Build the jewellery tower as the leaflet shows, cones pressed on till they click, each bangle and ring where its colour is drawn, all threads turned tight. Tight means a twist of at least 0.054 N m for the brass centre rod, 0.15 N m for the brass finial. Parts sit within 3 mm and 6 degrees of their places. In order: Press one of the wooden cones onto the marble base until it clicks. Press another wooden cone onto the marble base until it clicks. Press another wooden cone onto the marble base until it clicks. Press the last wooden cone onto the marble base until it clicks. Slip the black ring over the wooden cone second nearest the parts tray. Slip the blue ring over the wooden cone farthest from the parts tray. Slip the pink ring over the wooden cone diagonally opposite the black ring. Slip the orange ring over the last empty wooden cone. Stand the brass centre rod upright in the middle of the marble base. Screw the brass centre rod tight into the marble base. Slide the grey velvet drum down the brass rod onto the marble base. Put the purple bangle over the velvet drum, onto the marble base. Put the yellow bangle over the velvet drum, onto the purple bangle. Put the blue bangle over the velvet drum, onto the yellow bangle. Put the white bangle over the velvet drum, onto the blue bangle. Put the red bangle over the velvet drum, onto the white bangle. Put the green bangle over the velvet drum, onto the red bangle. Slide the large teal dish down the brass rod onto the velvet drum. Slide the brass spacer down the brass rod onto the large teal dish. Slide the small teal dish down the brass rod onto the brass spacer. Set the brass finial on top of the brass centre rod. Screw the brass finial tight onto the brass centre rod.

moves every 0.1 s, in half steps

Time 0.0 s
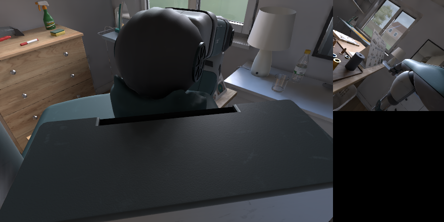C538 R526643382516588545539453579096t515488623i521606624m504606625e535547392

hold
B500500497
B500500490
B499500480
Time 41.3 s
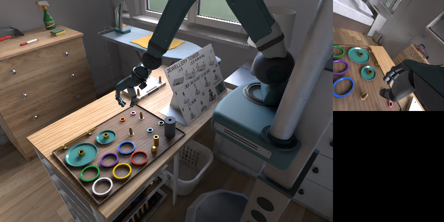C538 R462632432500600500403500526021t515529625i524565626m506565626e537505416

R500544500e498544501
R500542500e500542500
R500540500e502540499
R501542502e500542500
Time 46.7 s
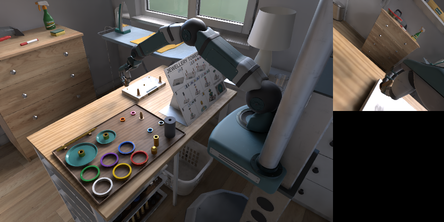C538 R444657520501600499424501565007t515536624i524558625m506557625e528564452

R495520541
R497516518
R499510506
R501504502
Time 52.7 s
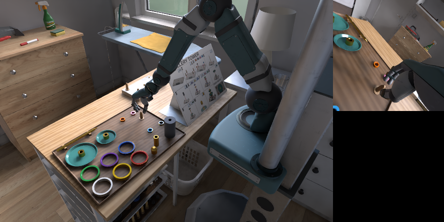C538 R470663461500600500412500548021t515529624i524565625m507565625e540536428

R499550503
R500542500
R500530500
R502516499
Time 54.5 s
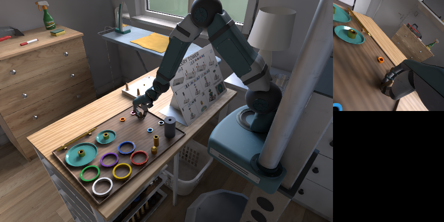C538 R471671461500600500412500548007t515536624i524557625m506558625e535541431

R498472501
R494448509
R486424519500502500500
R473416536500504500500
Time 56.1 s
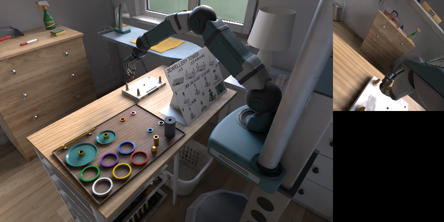C538 R452645521500600499427501568006t515536623i524557626m506558625e535554450

R532522605501514502500
R540524603501514502500
R546528601501516502500
R553532597500516500500
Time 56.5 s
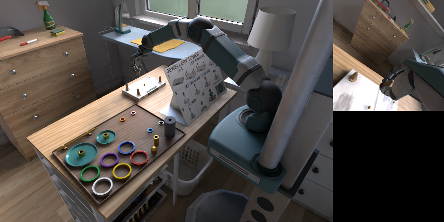C538 R459650542500600499435501576006t515536623i524557626m506558625e535566461

R558534591502514499500
R557536577503512501500
R551536560503510501500
R538532540501508502500t499506498m500497498
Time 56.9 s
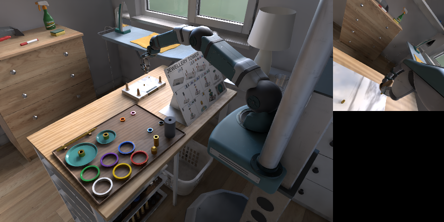C538 R470657558500600500442500581006t515536623i524557626m506558625e539577469

R521522522
R510514508500502500500
R504506502
hold
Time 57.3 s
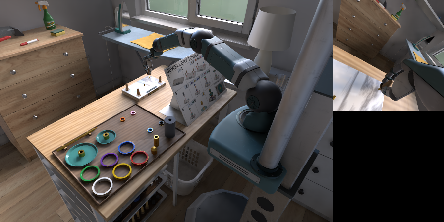C538 R473660561500600500444500583006t514536623i524556625m506558625e540579470

hold
hold
R500506500503506508500t502513496i498493497m500493497
R502514499504512514500t503522492i498488495m500489495
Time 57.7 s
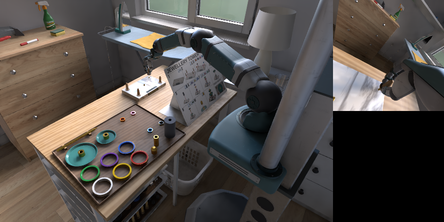C538 R473661561497600501446498584005t514536623i523556625m506558624e540579470

R503520498503512512500t503525490i497487494m499488494
R502520499503508508500
R500522500t503522491i497488495
R500522500t504521492i498488495m500489495
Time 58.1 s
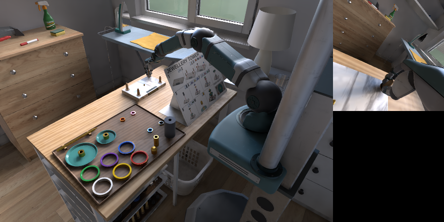C538 R473665561492600503450494586004t513537623i523555625m505557624e540578470

R500524500500500500500t504520492i498489495
R500532500t503519493m500490496
R500526500t503518493i498490496m500492496
R500532500i498491496
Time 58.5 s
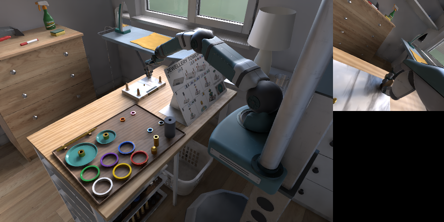C538 R473667561491600503450493586004t514536623i523555624m505556624e540580471

R500532500t504519493i498492497
R500528500t504521492i498491497m500492497
R500518500t504524490i498490496m500491496
R500508500m500490496
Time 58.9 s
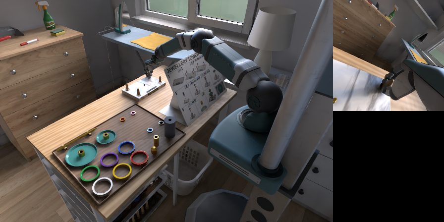C538 R473667561491600503450493586004t514536623i524555625m506556624e540580471

R500498500
R500492500t504523491m500490496
R500492500
Rt503520492i498491496m499491495
Rt503518493i498491497m499492496
Rt502517494i498492497
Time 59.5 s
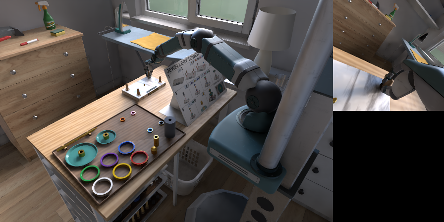C538 R473667561492600502450494586005t514536624i524555625m506557624e540579470

Rt502512496i498494498m500494498
Rt501504499i499498499m500498499
Rt500499500i500501500m500501500
R500494500t500498500i500503500m500503500
Rt500496500i500505500m500505500
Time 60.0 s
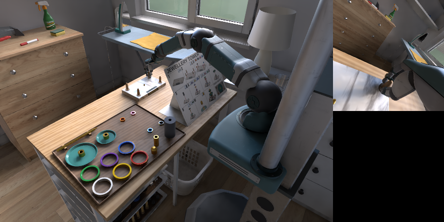C538 R473666561492600503450494586010t514533624i524558625m506559625e540578470

Rt501488500i501515500m500514500
Rt501488500i500513500m500511500
Rt501492500i500508500
Rt500498500
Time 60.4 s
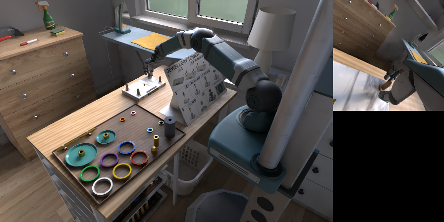C538 R473666561492600502450494586033t515522624i524571625m506571625e540578470

hold
R500498500
R500480500
R499456498
R493430485500498500500
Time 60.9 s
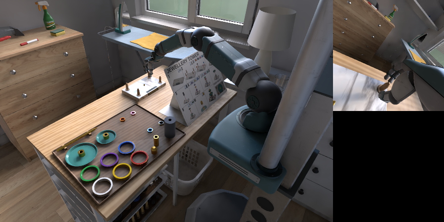C538 R473662561492600502450494586033t515523624i524571625m506571625e541576469

R485416469500494500500
R474416445499490498500
R467426423499488498500
R468436409499486498500
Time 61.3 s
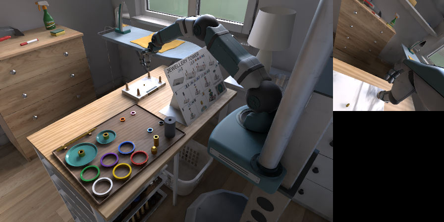C538 R468645550492600502445494583033t515523624i524571625m506571625e541561462

R469444401499486498500
R475450395498486497500
R480454391498484497500
R488460389498484497500
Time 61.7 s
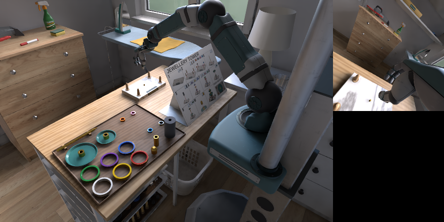C538 R464634529493600501437495577033t515523624i524571625m506571625e543546450

R494464387498484497500
R500470386498484497500
R506474384498484497500
R516480385498484497500
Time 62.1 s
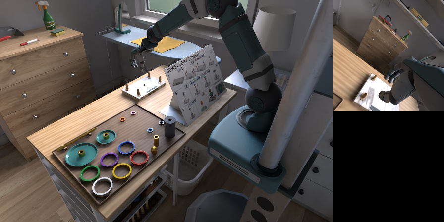C538 R465628506495600501428496570033t515523624i524571625m506571625e548534437

R524488385498484497500
R531496385498486497500
R537502388498486497500
R545512393500486496500
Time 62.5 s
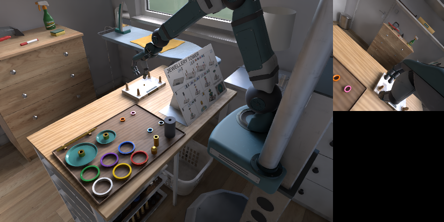C538 R472626483497600500421497562033t515523624i524571625m506571625e557526424

R550522397500486496500
R556536402498488497500
R559548410498490497500
R559562422498490497500
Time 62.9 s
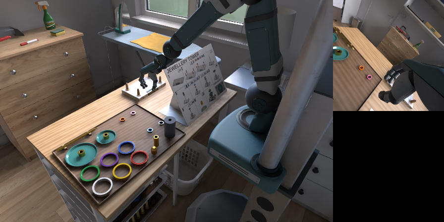C538 R484633464499600500416499555033t515523624i524571625m506571625e565521416

R557574433499492498500
R548590445499494498500
R538598459499496498500
R524594475
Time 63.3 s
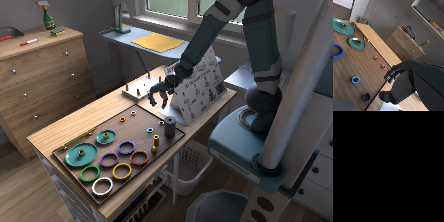C538 R494651452500600500414500551033t515523624i524571625m506571625e561523418

R515580486
R507556493
R503532498
R502514499
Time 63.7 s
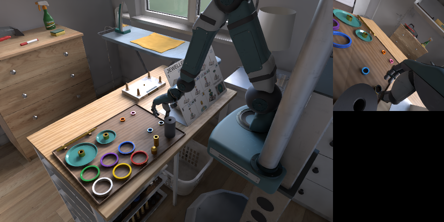C538 R496663451500600500414500551033t515523624i524571625m506571625e550528423

hold
R500500500
hold
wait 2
R500512500
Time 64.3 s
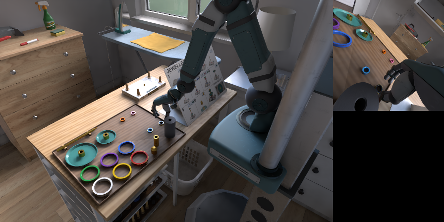C538 R496664451500600500414500551033t515523624i524571625m506571625e550529424

R500524500
R498534501
R500536500
R500530500
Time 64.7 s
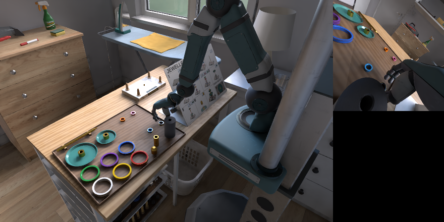C538 R496670451500600500414500551033t515523624i524571625m506571625e544533427

R500520500
R500510500
hold
hold
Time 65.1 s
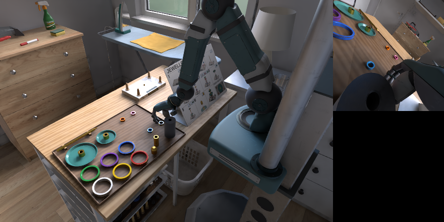C538 R496672451500600500414500551033t515523624i524571625m506571625e542535428

Rt500505500i500495500m501496500
hold
Rt500505500i500495500m500496500
Rt500504500i500495500m500496500
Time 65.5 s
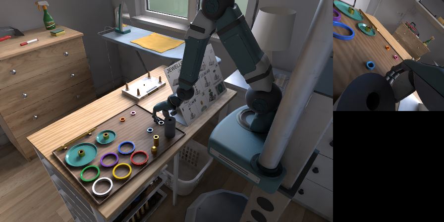C538 R496672451500600500414500551024t515527624i524565625m506567625e542535428

Rt500504500m500496500
Rt500502500i500499500m500499500
Rt501504499i499499500
Rt501508498i499497499m500498499
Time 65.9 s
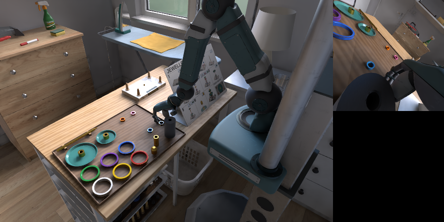C538 R496672451500600500414500551020t515529624i524564626m506565625e542534428

Rt501510497i499495498m500496498
hold
R500490500i499494499m500496499
R498472501500498500500t500509498
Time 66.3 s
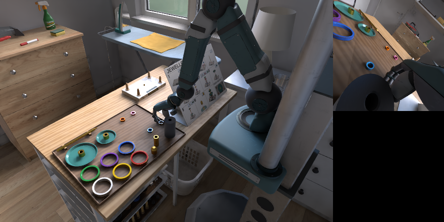C538 R496671451500600500414500550018t515530624i524563625m507564624e543534428

R482454505
R452444510500496500500
R426444519500494500500
R411450528
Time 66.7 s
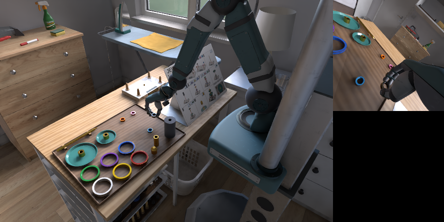C538 R485660453500600500412500548018t515530624i524563626m507564625e548530424

R408460538500496500500
R406466546500498500500
R409472554500500500500
R414474562500504500500
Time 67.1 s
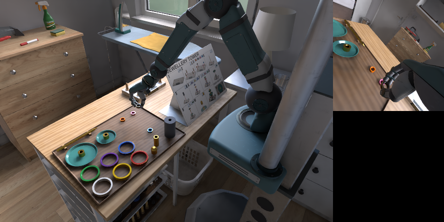C538 R466654463501600500412501547018t515530624i524563626m507564625e544533425

R420478571501506502500
R427480578501506502500
R436484586501508502500
R444488593501510502500
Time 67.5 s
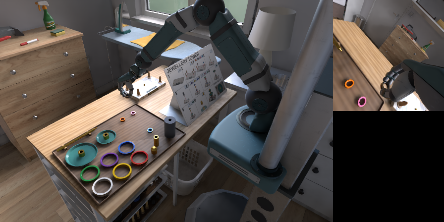C538 R451650480501600500414501552018t515530624i524563626m507564625e537540432

R451492598501510502500
R462494603501510502500
R473496606501512502500
R484500608501512502500
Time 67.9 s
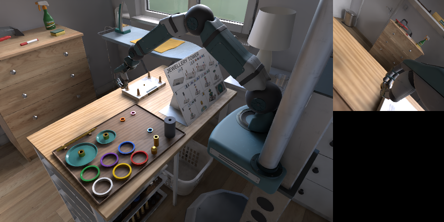C538 R443648500501600499419501558018t515530624i524563626m507564625e531550441

R492504603501512502500
R498508589501510502500
R503512579501510502500
R508516568501508502500
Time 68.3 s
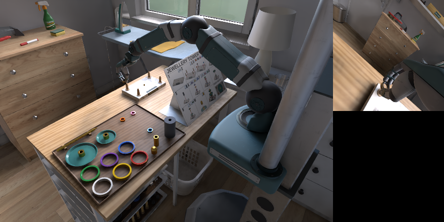C538 R442650518500600499423501564018t515530624i524563626m507564625e529561450

R507520552501506502500
R506518532
R504512514500502500500
hold
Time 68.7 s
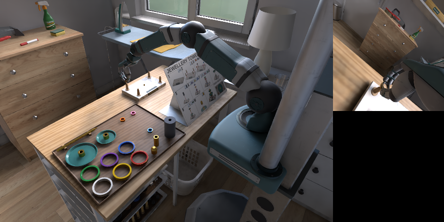C538 R443654524500600500425501566018t515530624i524563626m507564625e528567454

hold
hold
R502510499502504506500
R502522499501508509500
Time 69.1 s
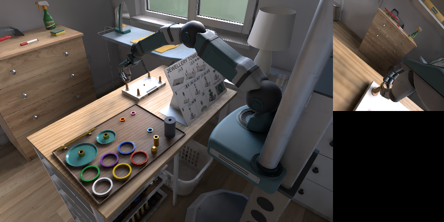C538 R443655524498600500426498568018t515530624i524563626m507564625e528567454

R502534499500506507500
R500540500
R500540500
R500536500
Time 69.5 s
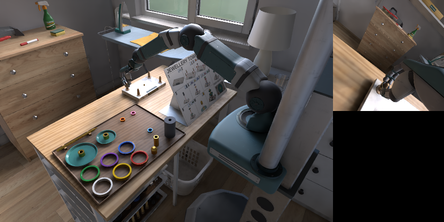C538 R443663524496600500428497569018t515530624i524563626m507564625e527570455

R502530499
R500524500
R500514500
hold
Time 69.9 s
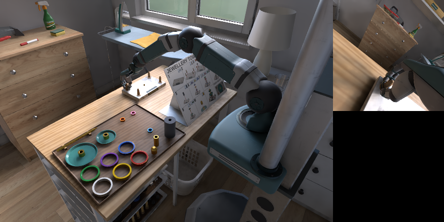C538 R443667524496600500428497569018t515530624i524563626m507564625e526573456

hold
Rt501506498i500496498m499497499
Rt500502500i500498500m500499500
Rt500499500i500501500m500501500
Rt500497500i499503500m501503500
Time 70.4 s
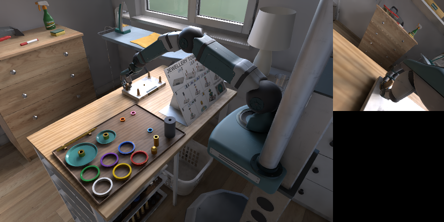C538 R443667524496600500428497569021t514529624i524564626m506565625e526573456

Rt500495500i499505500m500505500
Rt501493500i500509500m500507500
Rt501496500i500506500m500504500
hold
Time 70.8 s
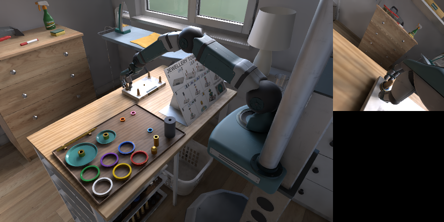C538 R443667524496600500428497569033t515523624i523572626m507571625e526573456

hold
R500490500i500499500
R500480500
R500472500
R502474499
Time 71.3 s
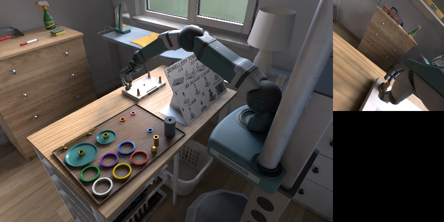C538 R443664524496600500428497569033t515523624i523571626m507571625e527571455

R500472500
R500472500
R500474496
R500478488
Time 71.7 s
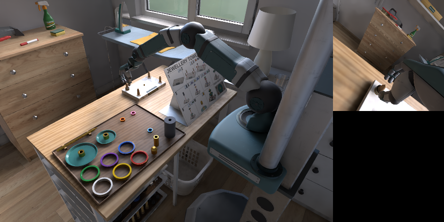C538 R443658524496600500428497569033t515523624i523571626m507571625e528567454

R500482481500498500500
R499486477
R500488474500496500500
R502492473
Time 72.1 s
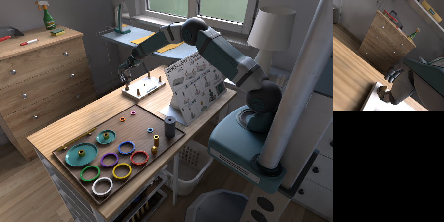C538 R443655519496600500427497568033t515523624i523571626m507571625e529563451

R502492473499496498500
R502494473
R502494473500496500500
R502494473500496500500
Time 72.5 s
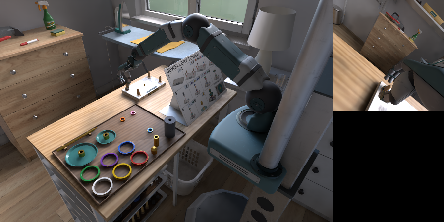C538 R444654514496600500425497566033t515523624i523571626m507571625e530559449

R503496472
R503496472499496498500
R505496463500496500500
R509494451500494500500
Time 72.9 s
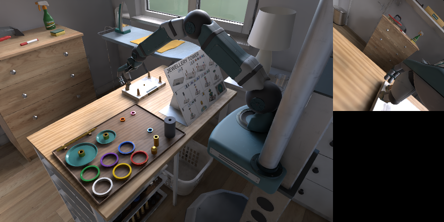C538 R444653507496600500423497564033t515523624i523571626m507571625e530555446

R516494428499490498500
R521494408501488497500
R528496396499486498500
R534500390499486498500
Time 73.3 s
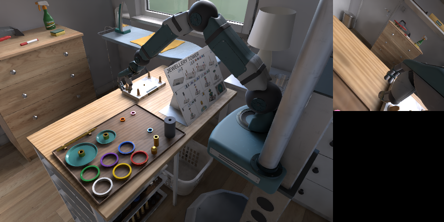C538 R449652490497600500418498558033t515523624i523571626m507571625e534545438

R540502391499486498500
R545504393499486498500
R551508394499486498500
R554510396498486497500
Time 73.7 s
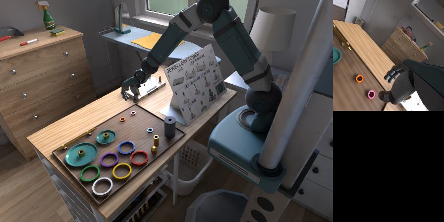C538 R459653468498600500413498549033t515523624i523571626m507571625e540536428

R558514401498486497500
R563516405499486498500
R568522409499486498500
R568526413499488498500
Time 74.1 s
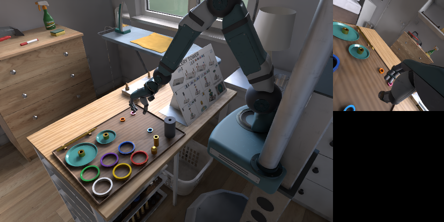C538 R472656449499600501409499541033t515523624i523571626m507571625e545530421

R560532431499490498500
R549534447499492498500
R530530469
R514522484499498498500
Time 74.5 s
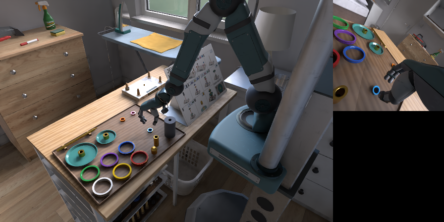C538 R483662438499600501407499536033t515523624i523571626m507571625e546530418

R503512493
R501504497
hold
hold
